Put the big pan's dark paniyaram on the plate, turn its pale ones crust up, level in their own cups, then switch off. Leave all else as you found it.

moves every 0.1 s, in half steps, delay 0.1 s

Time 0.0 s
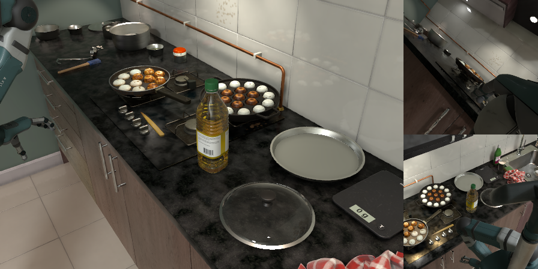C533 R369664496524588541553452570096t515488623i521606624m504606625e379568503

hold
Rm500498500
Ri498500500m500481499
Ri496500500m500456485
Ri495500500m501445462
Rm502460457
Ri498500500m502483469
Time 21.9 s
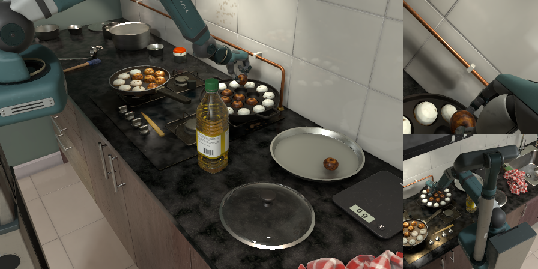C533 R532648570526595519576468556011t515528624i515564625m507544569e455537509

R545500422497514505500
R556500401496518507500
R555500400495518509500
R555500400495518509500
R556500401495518509500
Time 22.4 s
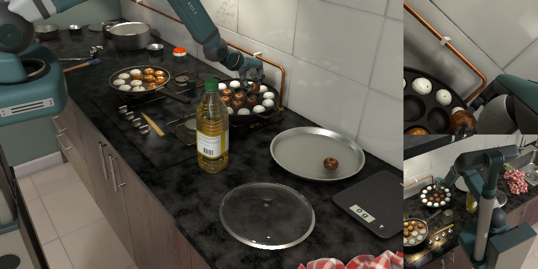C533 R543648550523596513584474547011t515528624i515564625m507544569e460536501

R557500399496518507500
R557500399496518507500
R557500399495518509500
R557500399495518509500
R556500398498518508500
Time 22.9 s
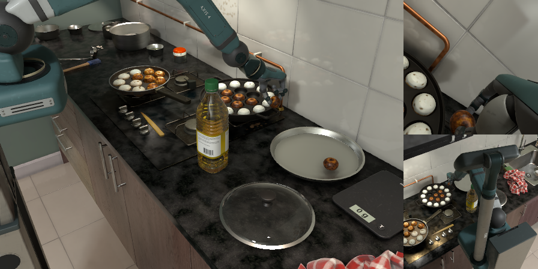C533 R557648525517598506592482533011t515528624i515564625m507544569e466537489

R556500398498518508500
R556500398498518508500
R555502400497516510500
R555502400498516508500
R553506403498516508500
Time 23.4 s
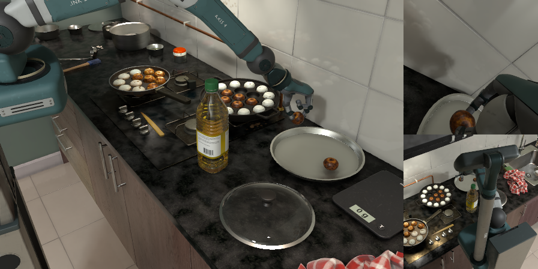C533 R571649500510599502598490519011t515528624i515564625m507544569e471542478

R548522412499514506500
R540540426499512506500
R527558451
R516568470500504500500
R506564485
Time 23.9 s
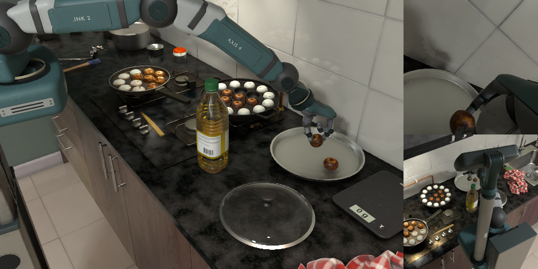C533 R580658482504600501599495509011t515528624i515564625m507544569e475557469

R502552492
R502528496
hold
R500500500
hold
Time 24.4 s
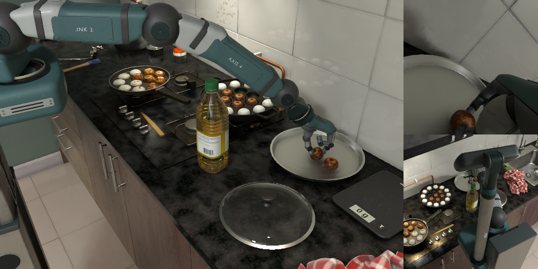C533 R581667480505600500600495508011t515528624i515564625m507544569e476568468

hold
R500500500500500500500t500499500i500501500m500500501
Rt500496501i500505501m500500502
Rt500494501i500508501m500499504
Rt500494500
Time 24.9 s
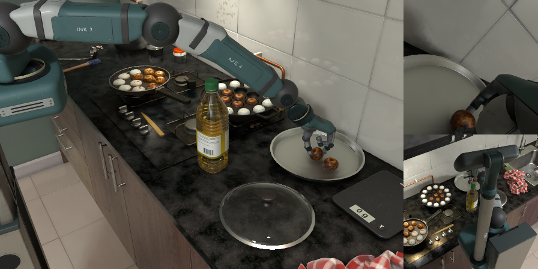C533 R581667480505600500600495508015t515526624i515567625m507544571e476568468

Rt500496500m500500502
Rm500501501
hold
hold
R500492500
R499480502t500501500
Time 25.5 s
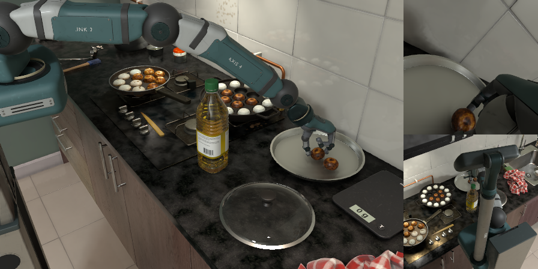C533 R581667480505600500600495508022t515521624i515572626m507544574e476568468

R491446516500498500500
R479418534501494498500
R464418558500490496500
R451440578501486494500i500499500
R443468592502484492500
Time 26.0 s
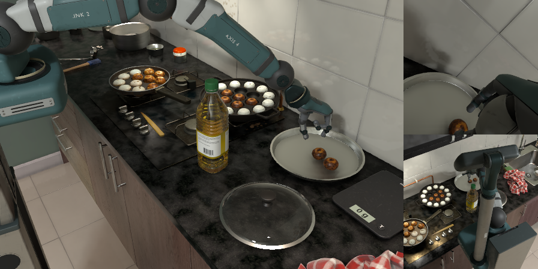C533 R577653487507600501599493512022t515521624i515572626m507544574e474551471

R440488597503484490500t500501500
R436498600503482490500
R436498600503482490500
R438498601503482490500
R438498601503482490500i500499500
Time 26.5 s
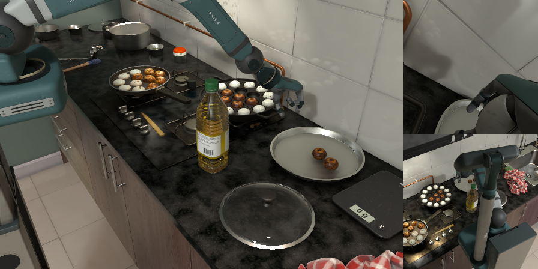C533 R562649511516599504595484526020t515522624i515572626m507544574e468538482

R438500601503482490500
R437500598506482489500t500501500
R438500596506482489500
R442506589505482491500
R455518574503486495500
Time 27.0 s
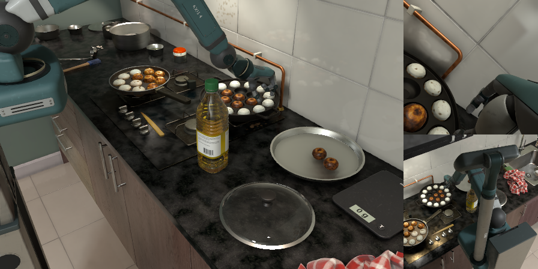C533 R547648536524597511588474540020t515523624i515571626m507544574e463534493

R466530554502490496500
R481524531
hold
hold
R500500500500500500500
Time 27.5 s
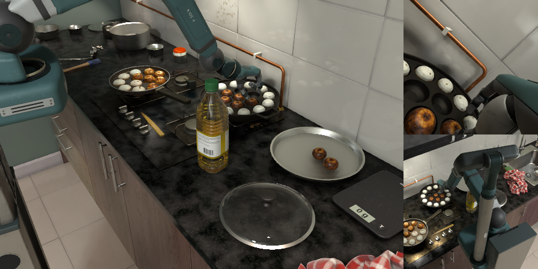C533 R540653547526596514584471546019t515523624i515571626m507544574e461537500

hold
R500512500
R500522500
R502526501
R504524502
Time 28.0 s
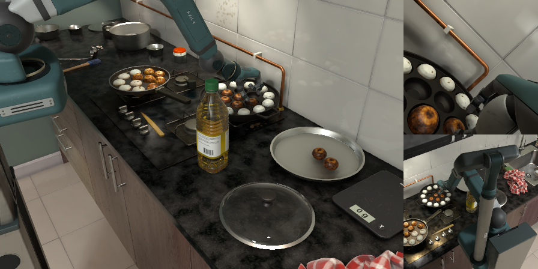C533 R540655547526596514584471546019t515523624i515571626m507544574e462539500

R504520502
R505516503501500498500i500498500
R505512503502500496500t500503500i500495499m500500499
R502510501502500496500m500500497
R500506500502500496500i500496499
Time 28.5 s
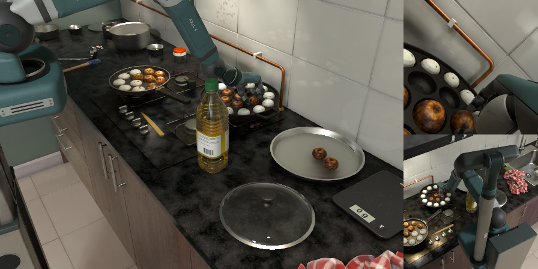C533 R541659548527595515583469546016t515525624i515569626m507544574e463544501

R496504498t500502500m500500497
R496504498501500498500
R496502498t500502500i500497500
R496498498
R496492498
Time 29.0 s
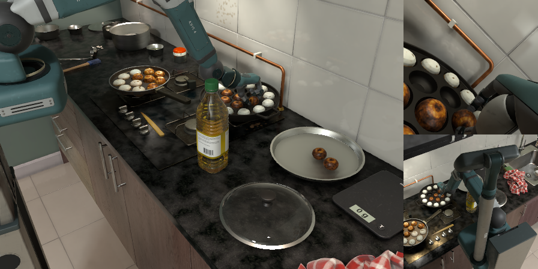C533 R540660548529594516583467546013t515528624i515566625m507544570e463544501

R498478499t500502499i500497499
R500462500
R500446500i500497500
R498442499t500502500
R500460500
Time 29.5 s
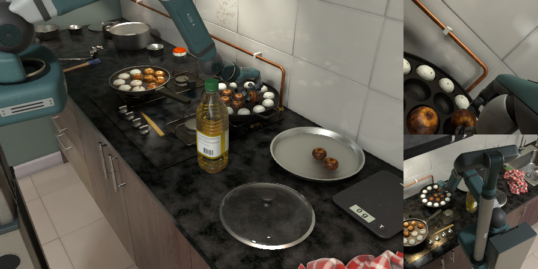C533 R540653548529594516583467546011t515528624i515564625m507544570e461538500

R500484500
Rt500503499i501497499
Rt500502500
R504500493499502502500i500499500
R526500464497508505500t500502500i500499500
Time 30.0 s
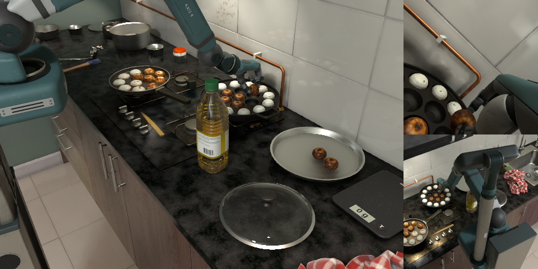C533 R540648548529594516583467546009t516529624i516563625m507544570e460534499

R552500430495514509500
R567502411494518511500
R569502408495518513500m500500501
R567500407495518513500t500501500
R568498405495518513500i500499500m499500502
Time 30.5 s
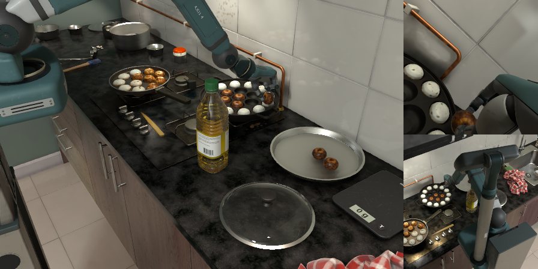C533 R552648532522597510590476537009t516529624i516563625m507544570e464536491

R568500405495518513500
R570502406495516513500
R569502408496516511500m500500501
R566506408496516511500
R557522417497514510500m500500501
